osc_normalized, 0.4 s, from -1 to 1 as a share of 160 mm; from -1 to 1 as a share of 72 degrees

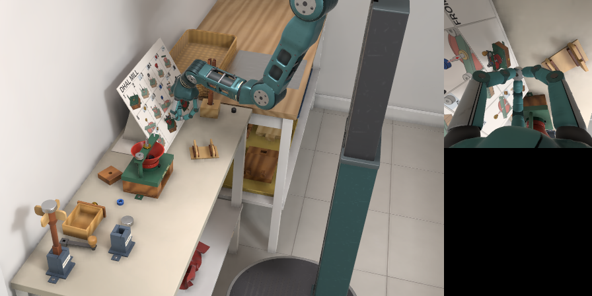R 510 -180 109, 15 -2 -99, -62 78 -11, 15, tips 0 -14 150, 15 9 151, -14 8 151. Base. Camera -31 1494 1229, 18 -79 -58, -97 -25 4

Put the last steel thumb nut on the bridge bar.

[0.072, 0.504, 0.288, 0.000, -0.003, 0.113, 1.00, 0.000, 0.000, 0.000, 0.000, 0.000, 0.000, 0.000, 0.000, 0.000, 0.000, 0.000, 0.000]
